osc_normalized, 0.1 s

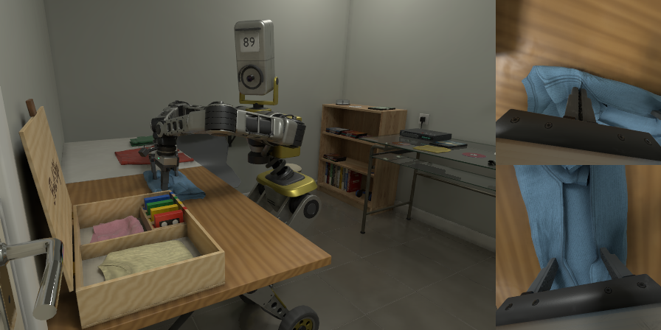R 371 -188 17, 0 22 -98, 100 -1 0, 79. L 432 -8 31, 11 -1 -99, -1 -100 1, 3. Base. Camera 738 1091 423, -49 -83 -27, -86 51 1

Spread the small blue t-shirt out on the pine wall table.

[0.006, -0.001, 0.018, 0.000, 0.000, 0.000, -0.45, -0.002, 0.001, 0.001, 0.000, 0.000, 0.000, 0.77, 0.000, 0.000, 0.000]
